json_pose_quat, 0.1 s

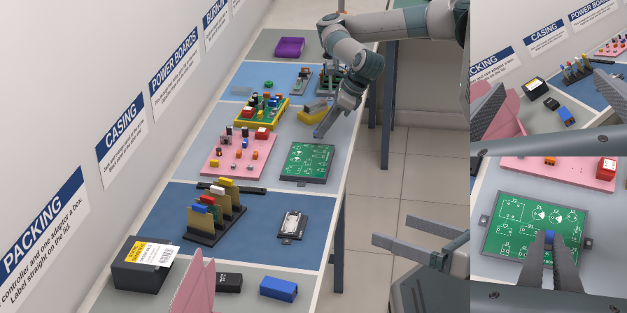R 511 -95 862, 51 -6 -86, -11 -99 1, 12. L 381 593 1038, 82 -57 -7, -57 -77 -28, 128. Base. Camera 549 1652 1871, 11 -84 -53, -99 -8 -7
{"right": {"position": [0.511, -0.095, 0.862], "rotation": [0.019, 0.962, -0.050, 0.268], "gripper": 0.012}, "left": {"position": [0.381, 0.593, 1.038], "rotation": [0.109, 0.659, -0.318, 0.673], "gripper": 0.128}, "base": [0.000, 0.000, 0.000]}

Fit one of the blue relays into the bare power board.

{"right": {"position": [0.510, -0.095, 0.819], "rotation": [0.028, 0.960, -0.087, 0.263], "gripper": 0.000}, "left": {"rotation": [0.108, 0.658, -0.318, 0.673]}}
